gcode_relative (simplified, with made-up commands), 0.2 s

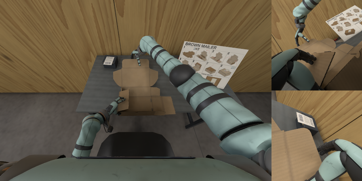R 671 3 969, -1 0 -100, 80 60 -1, 81, tips 13 -10 103, 18 89 104, 3 90 106. L 332 91 885, 32 -47 -82, -83 28 -49, 81, tips 13 6 103, 18 -91 104, 3 -90 105. Base. Head 0 53. Camera 98 2 1425, 55 0 -83, 0 -100 0

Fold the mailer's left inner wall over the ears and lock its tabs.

T1 G91 G1 X-20.4 Y-0.9 Z5.9
T2 G91 G1 X0.0 Y0.0 Z0.0 A0.0 B0.0 C0.0 S80.4
T2 M100 (index) 0.0 1.0 1.1
